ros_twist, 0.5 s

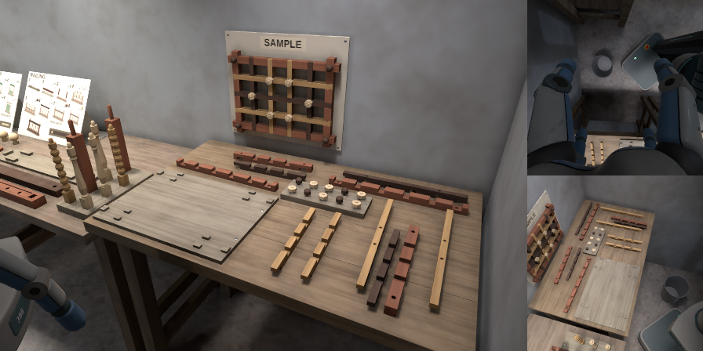R 242 -301 1114, 0 0 -100, 0 100 0, 160, tips 0 -93 158, 93 0 158, 0 93 158, -93 0 158. Base. Camera 429 -613 1410, 29 82 -48, 94 -35 -3

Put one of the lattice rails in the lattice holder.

twist: {linear: {x: 0.001, y: 0.000, z: 0.000}, angular: {x: 0.00, y: 0.00, z: 0.00}}
gripper: {position: 0.160}
thumb: {thumb_x: 0.000, thumb_y: 0.000, thumb_z: 0.000}
index: {index_x: 0.000, index_y: 0.000, index_z: 0.000}
middle: {middle_x: 0.000, middle_y: 0.000, middle_z: 0.000}
ring: {ring_x: 0.000, ring_y: 0.000, ring_z: 0.000}
cmd_vel: {linear: {x: 0.167, y: 0.003}, angular: {z: 0.079}}
